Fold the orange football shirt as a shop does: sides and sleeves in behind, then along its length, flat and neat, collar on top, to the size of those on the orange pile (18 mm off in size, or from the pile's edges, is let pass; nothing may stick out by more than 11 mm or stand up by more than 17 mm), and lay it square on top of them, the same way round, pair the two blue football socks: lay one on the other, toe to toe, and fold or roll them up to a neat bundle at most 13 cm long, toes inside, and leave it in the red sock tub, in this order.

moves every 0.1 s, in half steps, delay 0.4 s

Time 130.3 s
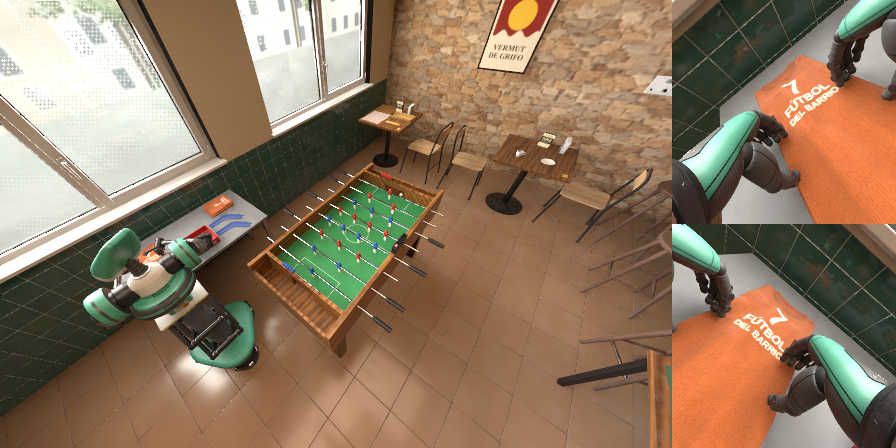C548 R135855497492599492413497549055t515512624i521582626m504582625r488582621l472585609e245810497 L110855467506599509566503425054t515488624i521418625m504418625r487418622l473416610e153826365

R500506498 L500506500
R500506498 L500508500
R498506500 L500508500
R498506500 L502508500m500499500
R500506500 Lt500500501
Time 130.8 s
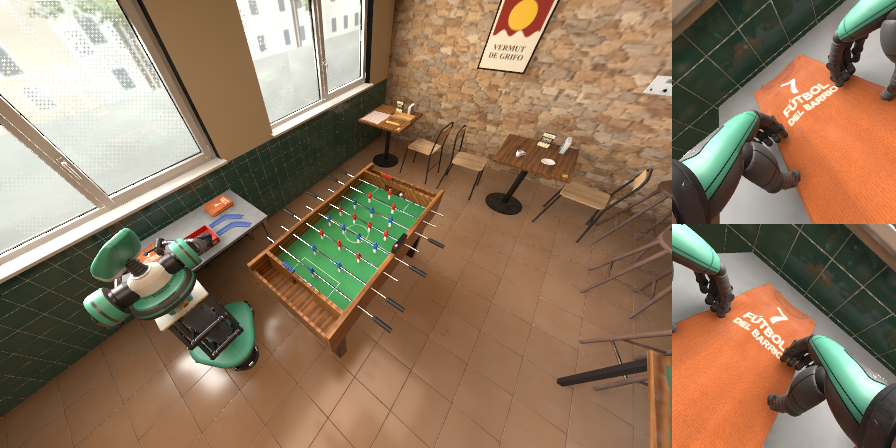C548 R135857497492599492413497549055t515512624i521582626m504582625r488582621l472585609e245811496 L110856467506599509566503425054t515488624i521418625m504418625r487418622l473416610e153826365

R500508500
R500508500t500499500 Lm500499501
L500508500t500501500
hold
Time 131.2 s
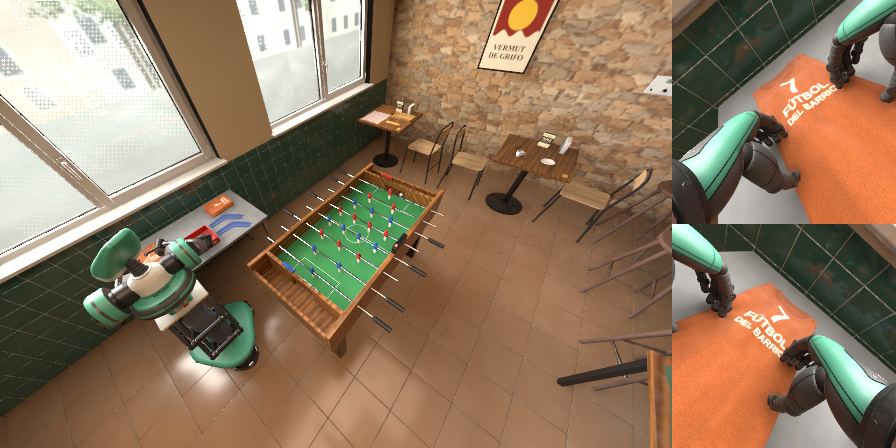C548 R135858497492599492413497549055t515512624i521582626m504582625r488582621l472585609e245811496 L110857467506599510566503425055t515488624i521418625m504419625r487418622l473416610e153826365

hold
R498508500
hold
Rt500499500 Lm500498501
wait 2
